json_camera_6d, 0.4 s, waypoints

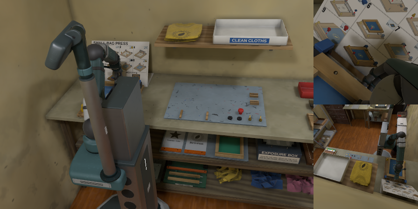R -261 -142 1888, -6 89 45, 23 -43 87, 25, tips 15 26 124, 23 66 125, 4 67 125. Base. Camera 1004, -7 -82 -57
{"arm": {"position": [-0.261, -0.142, 1.888], "rotation": [-0.972, -0.152, 0.180, 0.229, -0.429, 0.874], "gripper": 0.025, "thumb": [0.015, 0.026, 0.124], "index": [0.023, 0.066, 0.125], "middle": [0.004, 0.067, 0.125]}, "base": [0.000, 0.000, 0.000]}

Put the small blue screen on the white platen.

{"arm": {"position": [-0.262, -0.134, 1.893], "rotation": [-0.969, -0.164, 0.186, 0.239, -0.419, 0.876], "gripper": 0.011, "thumb": [0.021, 0.075, 0.095], "index": [0.019, 0.035, 0.112], "middle": [0.005, 0.051, 0.119]}, "base": [0.000, 0.000, 0.000]}
